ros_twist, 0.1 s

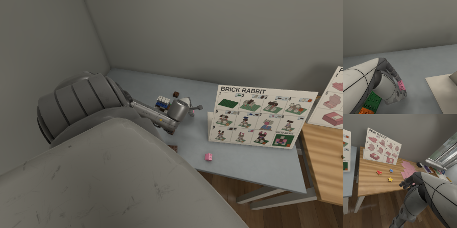R 589 -381 355, 0 0 -100, 100 -2 0, 104, tips 9 -10 133, 25 112 135, 7 113 135, -11 113 131. L 486 416 47, 36 -20 -91, -48 -88 0, 13, tips 16 -32 134, 16 -73 135, 7 -48 68, -11 -46 60. Base. Head 55 55. Camera 96 59 767, 33 47 -82, 82 -57 0

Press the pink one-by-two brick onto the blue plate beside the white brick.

right_twist: {linear: {x: 0.000, y: 0.000, z: 0.000}, angular: {x: 0.00, y: 0.00, z: 0.00}}
right_gripper: {position: 0.104}
right_thumb: {thumb_x: 0.000, thumb_y: 0.000, thumb_z: 0.000}
right_index: {index_x: 0.000, index_y: 0.000, index_z: 0.000}
right_middle: {middle_x: 0.000, middle_y: 0.000, middle_z: 0.000}
right_ring: {ring_x: 0.000, ring_y: 0.000, ring_z: 0.000}
left_twist: {linear: {x: -0.005, y: 0.039, z: 0.138}, angular: {x: 0.00, y: 0.00, z: 0.16}}
left_gripper: {position: 0.000}
left_thumb: {thumb_x: -0.009, thumb_y: -0.003, thumb_z: -0.001}
left_index: {index_x: 0.000, index_y: 0.000, index_z: 0.000}
left_middle: {middle_x: 0.000, middle_y: 0.000, middle_z: 0.000}
left_ring: {ring_x: 0.000, ring_y: 0.000, ring_z: 0.000}
cmd_vel: {linear: {x: 0.000, y: 0.000}, angular: {z: 0.00}}
head: {pan: 0.00, tilt: 0.00}
